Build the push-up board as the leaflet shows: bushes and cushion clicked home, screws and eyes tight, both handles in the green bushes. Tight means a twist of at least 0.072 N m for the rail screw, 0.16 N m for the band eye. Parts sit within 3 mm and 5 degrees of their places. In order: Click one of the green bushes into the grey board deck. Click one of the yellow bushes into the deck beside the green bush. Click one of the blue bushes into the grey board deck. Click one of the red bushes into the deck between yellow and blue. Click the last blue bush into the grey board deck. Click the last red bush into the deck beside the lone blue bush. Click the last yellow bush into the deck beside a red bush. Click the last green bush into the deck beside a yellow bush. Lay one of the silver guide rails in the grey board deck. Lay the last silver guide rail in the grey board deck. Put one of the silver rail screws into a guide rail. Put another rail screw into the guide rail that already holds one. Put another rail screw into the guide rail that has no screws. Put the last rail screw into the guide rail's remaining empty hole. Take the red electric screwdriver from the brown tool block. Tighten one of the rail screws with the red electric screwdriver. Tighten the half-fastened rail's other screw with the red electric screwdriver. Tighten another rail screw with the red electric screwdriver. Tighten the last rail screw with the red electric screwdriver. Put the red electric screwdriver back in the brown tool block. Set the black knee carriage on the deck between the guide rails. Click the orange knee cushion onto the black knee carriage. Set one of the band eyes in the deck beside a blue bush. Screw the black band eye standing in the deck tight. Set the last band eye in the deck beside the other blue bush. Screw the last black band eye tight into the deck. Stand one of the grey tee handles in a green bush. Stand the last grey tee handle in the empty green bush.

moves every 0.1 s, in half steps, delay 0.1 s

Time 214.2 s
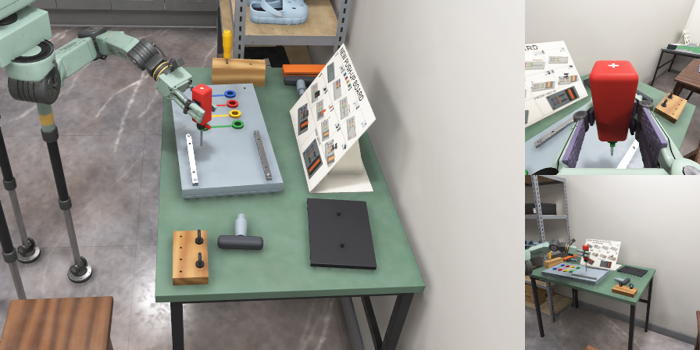C540 R475745604572533439436500423041e378754709

R469498560498554501500e491606477
R465500564497562500500e514592470
R465498564497566500500
R467502557499564498500
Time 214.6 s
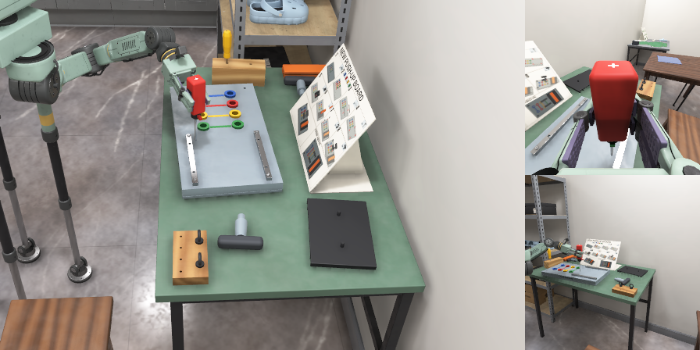C540 R469744617546533418413499451041e374771705

R468508556499554498500
R475514548500536500500
R483512530500520500500
R493508511
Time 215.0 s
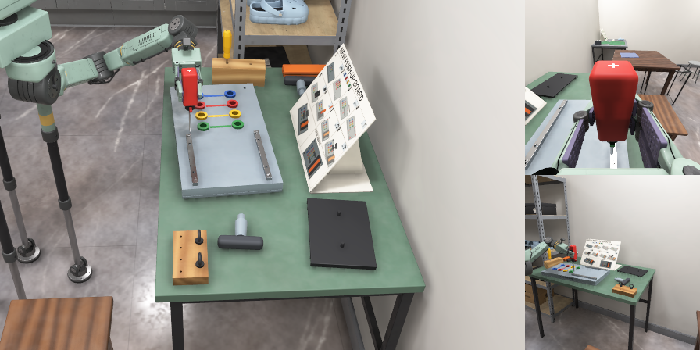C540 R463746628514532406401499485041e380775702

hold
hold
hold
R500502500
R499504498498500501500
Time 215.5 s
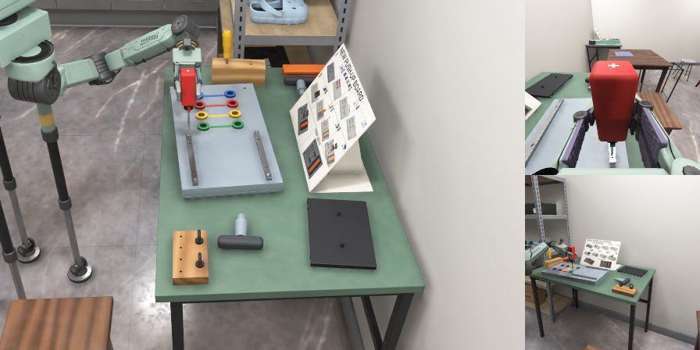C540 R463747629511532406401500489041e381775702

R499508498
R500508500
R500510500
R500512500
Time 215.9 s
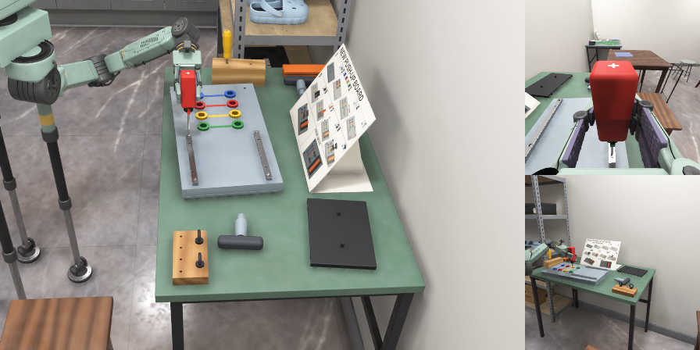C540 R463749629511531406401499489041e380777701

R500514500
hold
hold
hold
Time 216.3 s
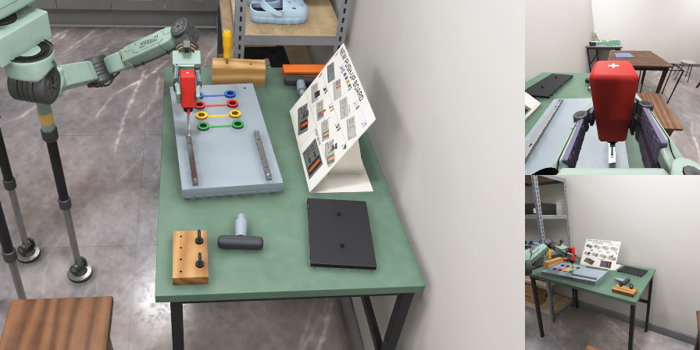C540 R462749629511531405401500488041e380777701

hold
hold
hold
hold
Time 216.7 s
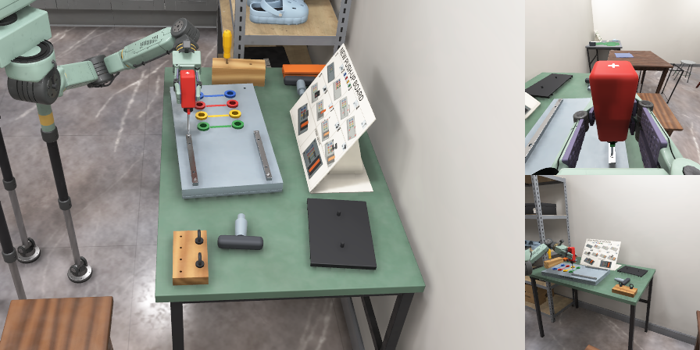C540 R462749629511531405401500488041e380777701

hold
R502514499
hold
hold
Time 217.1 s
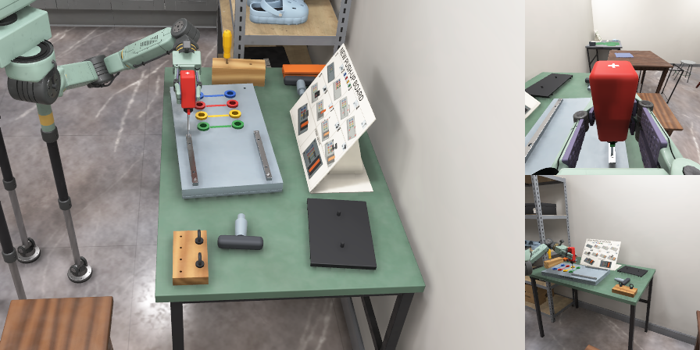C540 R462749629511531405401500488041e380777701

hold
hold
hold
hold
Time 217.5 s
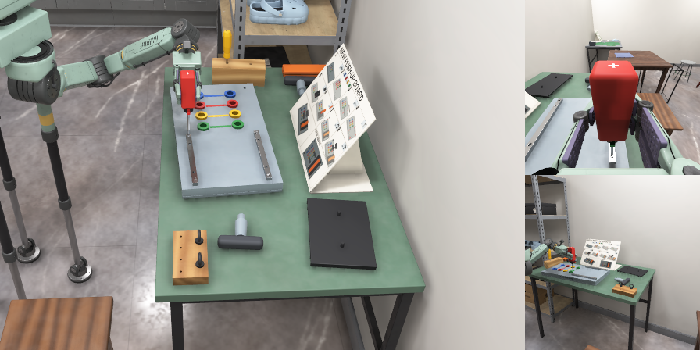C540 R462750629511531405401499488041e380778701

R502512499
hold
hold
hold
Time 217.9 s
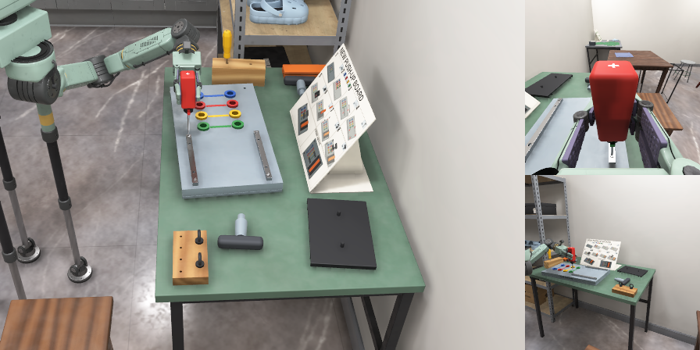C540 R462750629511531405401499488041e380778701

hold
hold
hold
R502510499
